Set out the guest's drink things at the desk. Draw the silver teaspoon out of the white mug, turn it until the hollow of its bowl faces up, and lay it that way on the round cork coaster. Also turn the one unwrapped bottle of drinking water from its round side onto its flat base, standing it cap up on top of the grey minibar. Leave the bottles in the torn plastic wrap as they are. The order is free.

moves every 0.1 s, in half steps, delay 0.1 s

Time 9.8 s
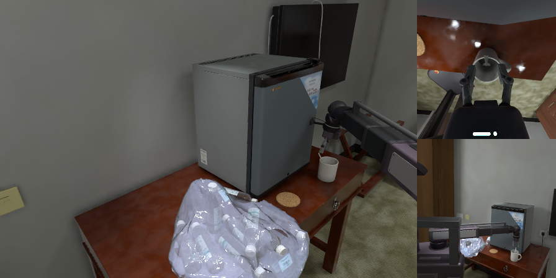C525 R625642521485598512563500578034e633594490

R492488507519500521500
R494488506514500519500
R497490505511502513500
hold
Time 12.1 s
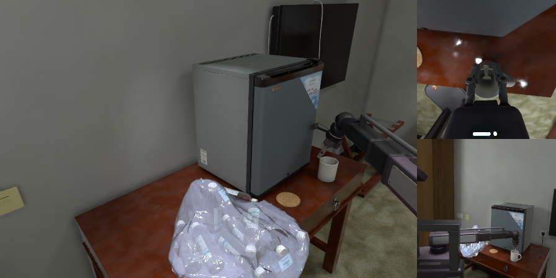C525 R624650521472593524564500577011e638604485

hold
hold
hold
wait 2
R498496501
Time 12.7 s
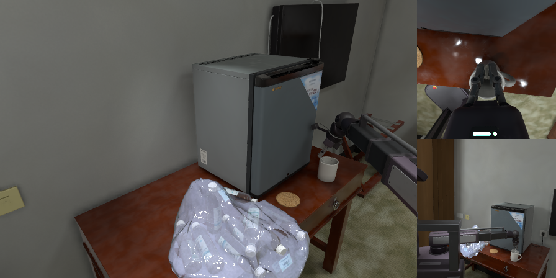C525 R624650521472593524564500577008e638604484

R498484501e501484502
R500470500e501470502
R500456500e504462499
R500446500e505456496
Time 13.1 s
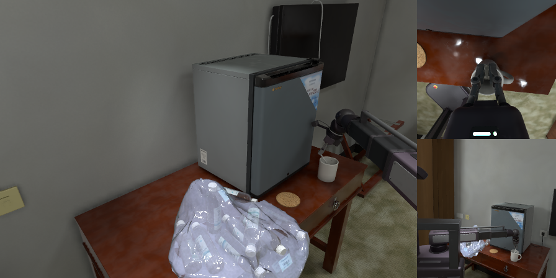C525 R624644522472593524564500577008e638598485

R500444500e505456496
R500446500e504458499
R500444500e502458499
R500446500e502458499
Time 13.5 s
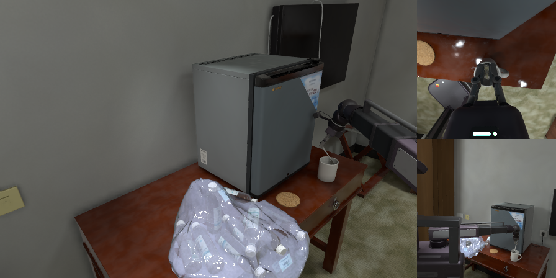C525 R624633522471592525564500577008e638588484

R499446498e500458500
R498452501e499458503
R498462501e497460505
R500480500e499478503
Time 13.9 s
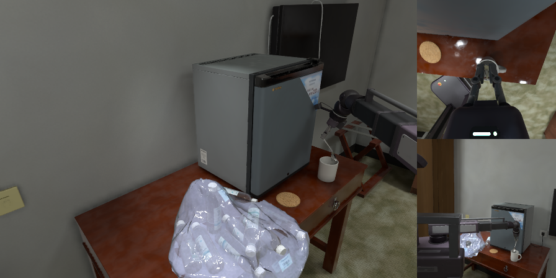C525 R624624521472593524564500577008e638579485

hold
hold
hold
hold
R496502489494504502500
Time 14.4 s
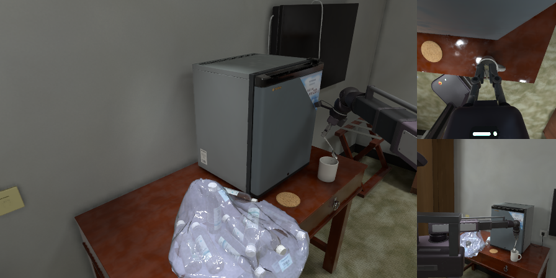C525 R624624521472593524564500577008e638578485

R493502477487512504500
R489504466480518504500
R487504458475522506500
R484502457475526506500
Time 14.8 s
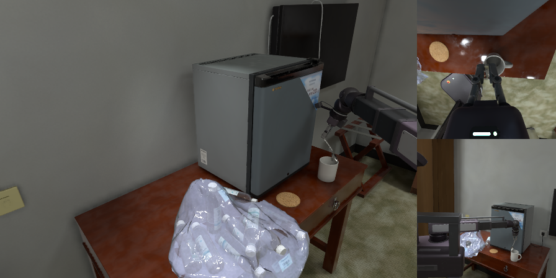C525 R622624516471594516572510569008e636578482

R485502459474526504500
R485502461474526504500
R487500464474526504500
R485500467475528502500
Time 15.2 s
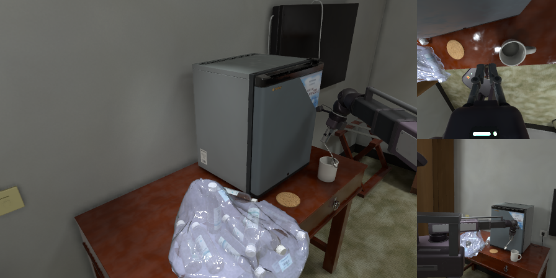C525 R619625506470595503583525549008e634578479

R483498468475528502500
R482498470477528501500
R481498474477528499500
R480496477477528499500
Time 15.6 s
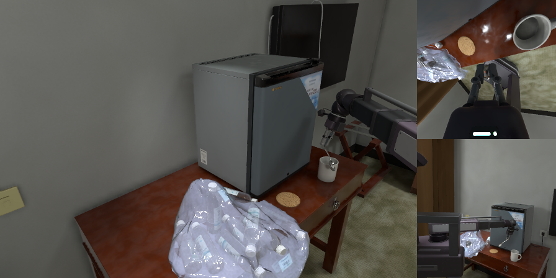C525 R615624499469595493591532525008e631578478

R479496479479530498500
R479496481479530498500
R478494484479530498500
R475496489480530498500
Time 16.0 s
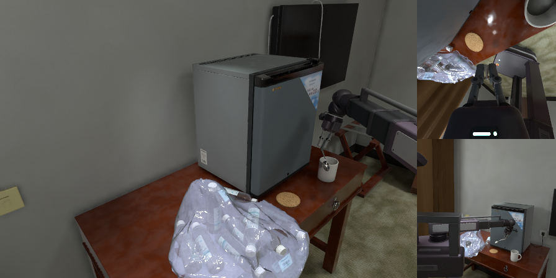C525 R611624495467593484594533498008e628578478

R474494490480530498500
R474494491480530498500
R474494491480532498500
R473494494480532498500
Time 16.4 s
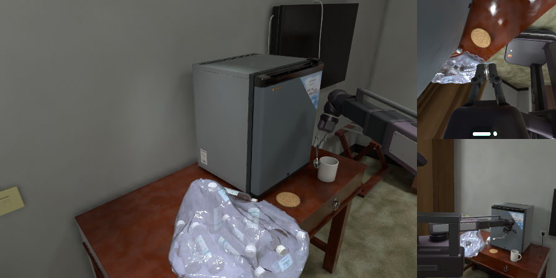C525 R605623493465591478591529471008e624578478

R473494494478530497500
R470492493478530497500
R470492493480530498500
R472492492480530498500
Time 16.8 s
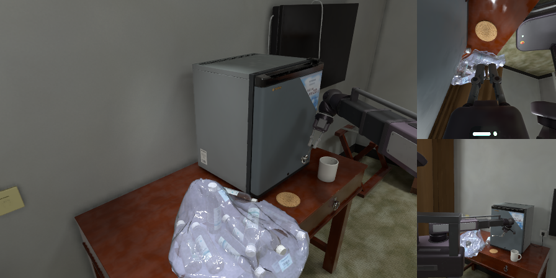C525 R599621491461588473582520446008e620578479

R472490490478530497500
R471490488475528495500
R473490488478526497500
R482492489482520497500
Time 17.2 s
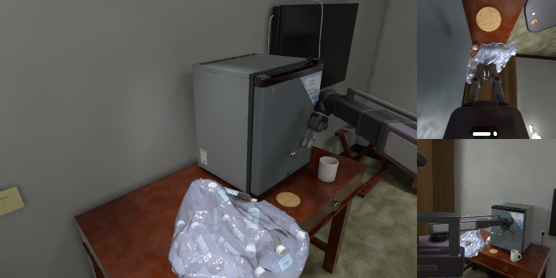C525 R592619489457584467568506427008e617578480

R489494493489512497500
R495498497
R497498499498502501500
hold
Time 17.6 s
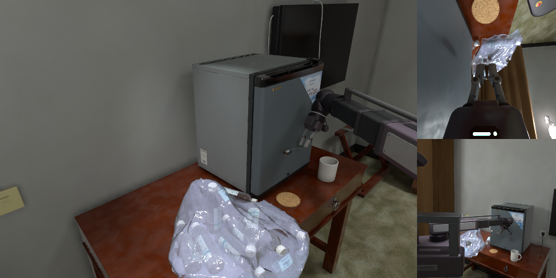C525 R590618488455582465562500422008e616578480

hold
hold
R500502500
R500510500e500510500
R500520500e500520500
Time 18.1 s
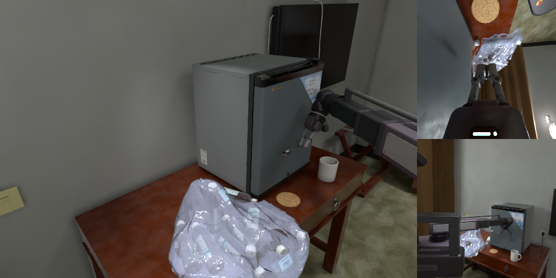C525 R590619487455582465562500421008e616579480

R500530500e500530500
R500540500e498538501
R500548500e497542499
R500556500e495544497
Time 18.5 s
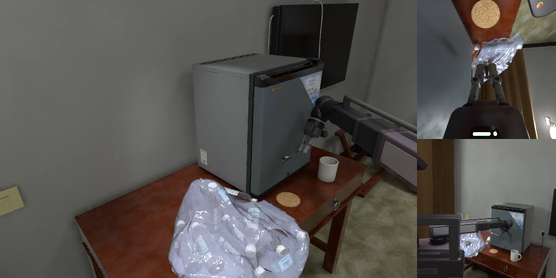C525 R590627487455582465562500421008e616587480

R500556500e495542497
R500554500e497542499
R500552500e498542501
R500550500e500542500
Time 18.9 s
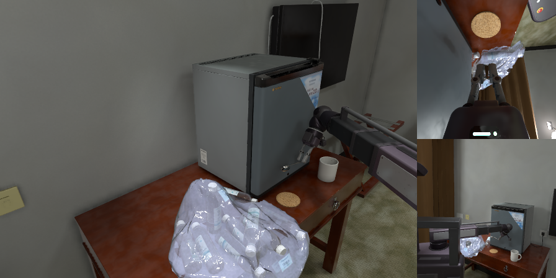C525 R590638487456583466562500421008e615597479

R500552500e498542501
R500552500e498542501
R500552500e498542501
R500550500e498542501
